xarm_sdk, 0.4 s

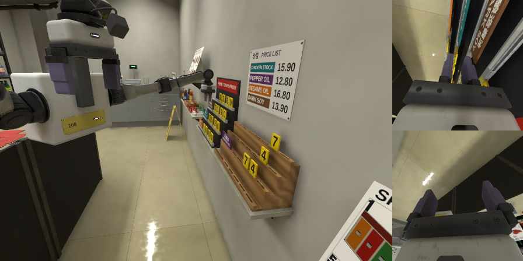R 519 -294 421, 0 0 -100, 0 -100 0, 94. L 423 718 249, 0 0 -100, 85 53 0, 21. Base. Camera 849 -563 454, -35 88 -31, 93 38 2
right.set_servo_cartesian([518.9, -294.2, 420.7, -180.0, 0.0, 0.0])
right.set_gripper_position(850)
left.set_servo_cartesian([422.5, 718.1, 249.3, 180.0, -0.3, 121.9])
left.set_gripper_position(186)
base.move(0.0, 0.0, 0.0)

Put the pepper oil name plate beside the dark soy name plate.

right.set_servo_cartesian([518.7, -294.1, 420.5, -180.0, 0.0, 0.0])
left.set_servo_cartesian([465.2, 629.2, 230.2, 180.2, 0.0, 122.0])
base.move(0.0, 0.1, 0.0)
